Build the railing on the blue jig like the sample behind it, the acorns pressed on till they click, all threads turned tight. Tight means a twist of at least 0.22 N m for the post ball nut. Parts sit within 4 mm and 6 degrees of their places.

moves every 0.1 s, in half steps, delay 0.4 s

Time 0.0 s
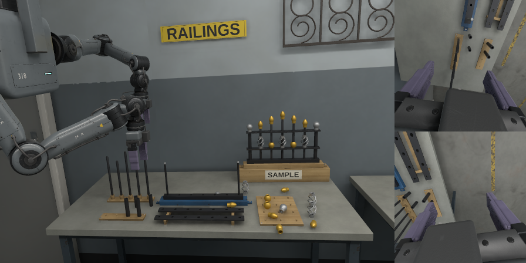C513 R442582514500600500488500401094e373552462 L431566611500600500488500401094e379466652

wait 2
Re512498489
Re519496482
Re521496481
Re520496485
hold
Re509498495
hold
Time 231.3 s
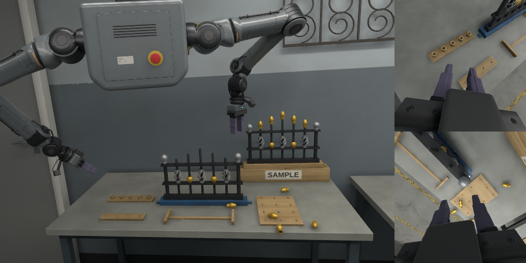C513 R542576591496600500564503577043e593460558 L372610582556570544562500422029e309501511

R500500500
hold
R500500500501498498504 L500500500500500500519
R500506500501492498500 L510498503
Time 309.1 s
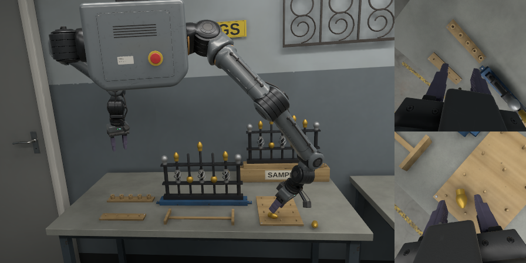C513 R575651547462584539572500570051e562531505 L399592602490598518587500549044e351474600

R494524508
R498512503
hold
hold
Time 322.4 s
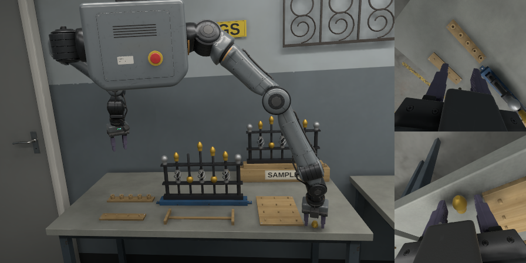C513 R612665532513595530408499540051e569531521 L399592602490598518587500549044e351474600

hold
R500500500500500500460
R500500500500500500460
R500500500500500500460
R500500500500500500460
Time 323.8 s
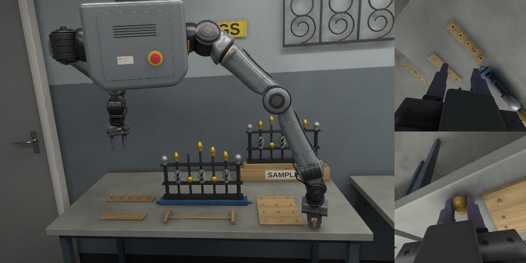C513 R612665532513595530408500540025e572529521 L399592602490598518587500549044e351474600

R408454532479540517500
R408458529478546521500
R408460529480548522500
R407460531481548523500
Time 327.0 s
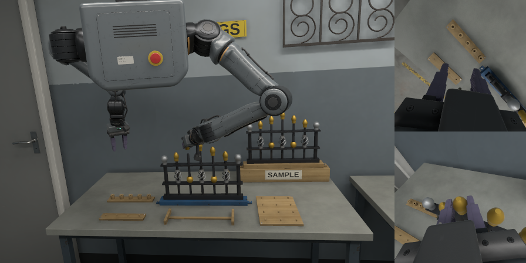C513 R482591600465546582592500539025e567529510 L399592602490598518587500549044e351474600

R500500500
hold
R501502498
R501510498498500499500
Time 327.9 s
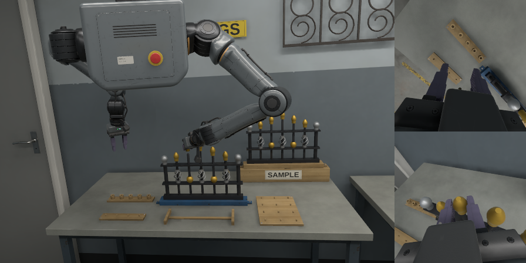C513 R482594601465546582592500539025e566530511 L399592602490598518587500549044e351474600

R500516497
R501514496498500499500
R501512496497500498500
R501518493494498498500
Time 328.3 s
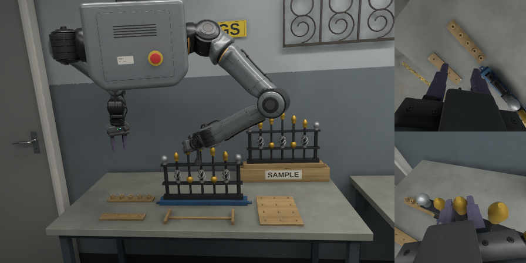C513 R482598601465547581592500539025e565532511 L399592602490598518587500549044e351474600

R502522491492498497500
R503522490
R500522490
R502520491
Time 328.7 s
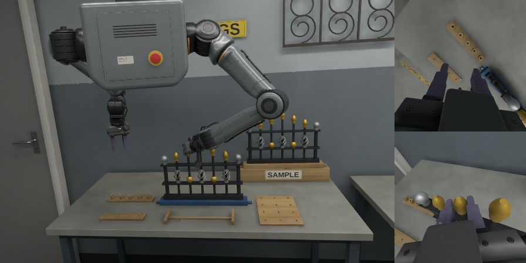C513 R482599601465546582592500539025e564532511 L399592602490598518587500549044e351474600

R501516493494500498500
R501512496
R500506497497500498500
R500504497498500499500
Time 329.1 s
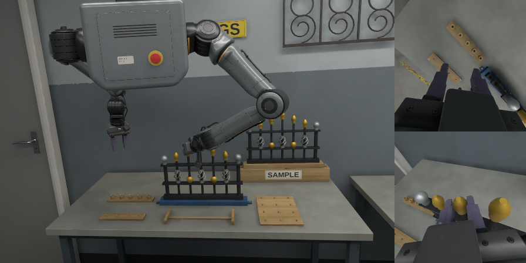C513 R482600601465546581592500540025e564532511 L399592603491598518587500549044e351474600

hold
hold
R500500500500500500500
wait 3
R500500500500500500512
hold
hold
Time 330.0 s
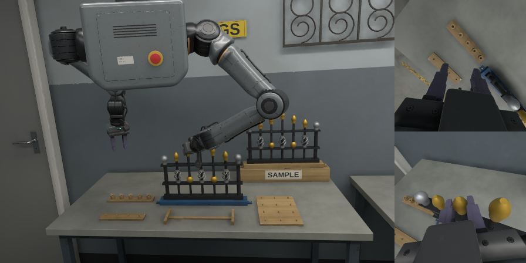C513 R482600601465547581592500540025e564532511 L399592602490598518587500549044e351474600

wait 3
R500500497
R503494490
R509486479
R513476464498500499500
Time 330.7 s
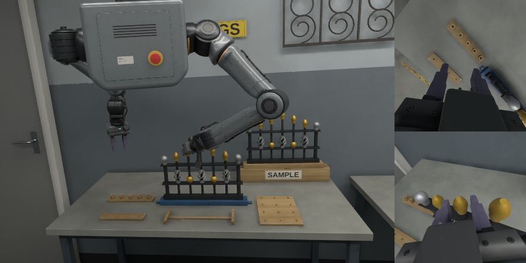C513 R482600601465547581592500540037e564532511 L399592602490598518587500549044e351474600

R513466452
R507464434
R501468424
R497474426
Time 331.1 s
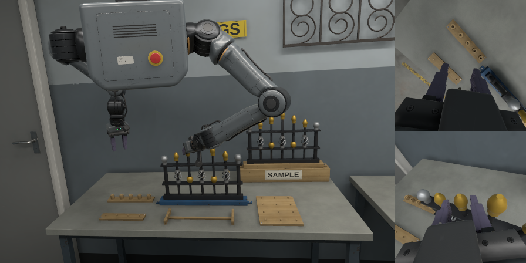C513 R483597597465547581592500540037e565530510 L399592602491598518587500549044e351474600

R494480439
R495488461
R496494476
R497496490
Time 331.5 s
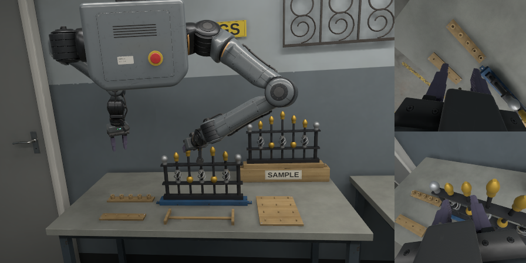C513 R485590582465548581592499540037e570522503 L399592602491598517587500549044e351474600

hold
hold
hold
hold
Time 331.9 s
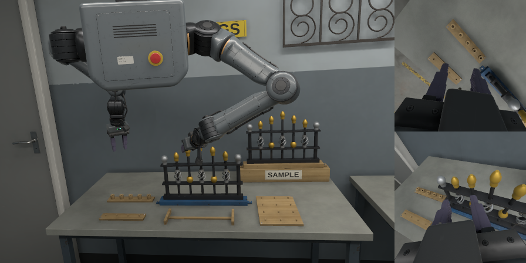C513 R484588575465547581592499540037e570518498 L399592602491598517587500549044e351474600

hold
hold
hold
hold
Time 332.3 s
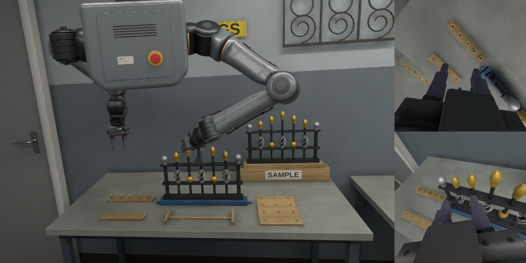C513 R484587574465547581592499540037e570518498 L399592602490598518587500549044e351474600

hold
hold
hold
hold
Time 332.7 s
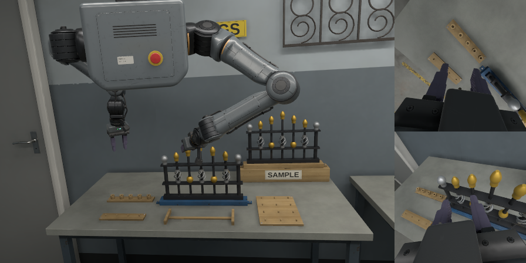C513 R484587574465547581592499540037e570518498 L399592602490598518587500549044e351474600

done
